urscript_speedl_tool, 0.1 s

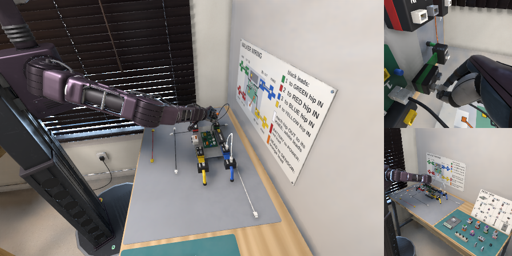R 88 526 762, 77 63 8, -8 -2 100, 1, tips 16 30 105, 13 50 105, 5 38 52, -8 36 47, -18 35 43. Base. Camera 646, -5 60 80, 100 8 0

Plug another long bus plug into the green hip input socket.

speedl(in_tool([0.000, 0.000, 0.000, -0.01, -0.17, -0.30]), a=5)
rq_move(255)
set_thumb([0.000, 0.000, 0.000])
set_index([0.000, 0.000, 0.000])
set_middle([0.000, 0.000, 0.000])
set_ring([0.000, 0.000, 0.000])
set_little([0.000, 0.000, 0.000])
set_base([0.000, 0.000, 0.00])
